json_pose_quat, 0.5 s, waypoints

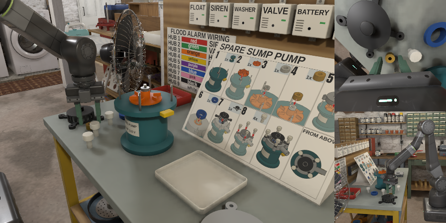R 431 58 30, 0 -1 -100, 90 -44 0, 44. Base. Camera 156 -691 396, 57 72 -41, 78 -62 -1
{"arm": {"position": [0.431, 0.058, 0.030], "rotation": [0.003, 0.849, 0.528, -0.001], "gripper": 0.044}, "base": [0.000, 0.000, 0.000]}

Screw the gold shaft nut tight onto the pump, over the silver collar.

{"arm": {"position": [0.430, 0.058, 0.014], "rotation": [0.001, 0.849, 0.528, 0.001]}}
